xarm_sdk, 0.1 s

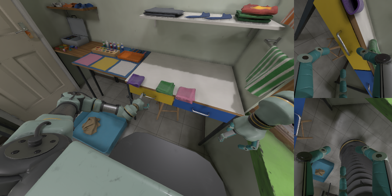R 393 -265 861, 0 0 -100, -100 0 0, 72, tips 0 -44 146, 38 22 147, -38 22 147. L 560 246 719, 87 -1 -49, 49 1 87, 78, tips 0 47 147, 40 -23 146, -41 -23 147. Base. Head 22 48. Camera 98 29 1320, 62 25 -75, 37 -93 0
right.set_servo_cartesian([393.3, -265.3, 860.5, -179.8, 0.0, -90.2])
right.set_gripper_position(428)
right.move_thumb(0.0, -44.0, 146.2)
right.move_index(37.9, 22.0, 146.7)
right.move_middle(-37.6, 21.8, 146.6)
left.set_servo_cartesian([559.5, 246.3, 718.8, 119.3, 0.8, 89.6])
left.set_gripper_position(465)
left.move_thumb(0.0, 47.1, 146.5)
left.move_index(40.5, -23.1, 146.1)
left.move_middle(-40.8, -23.3, 147.0)
base.move(0.0, 0.0, 0.0)
head.move(21.9, 48.0)

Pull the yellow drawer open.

right.set_servo_cartesian([393.3, -265.4, 860.5, -179.9, 0.0, -90.2])
right.set_gripper_position(430)
right.move_thumb(0.0, -44.2, 146.2)
right.move_index(38.5, 22.3, 146.4)
right.move_middle(-37.6, 21.6, 146.7)
left.set_servo_cartesian([559.5, 245.7, 721.4, 118.3, 0.3, 89.6])
left.set_gripper_position(466)
left.move_thumb(0.0, 47.3, 146.5)
left.move_index(40.6, -23.3, 146.1)
left.move_middle(-41.0, -23.3, 147.0)
base.move(0.1, 0.0, 0.0)
head.move(21.8, 48.0)
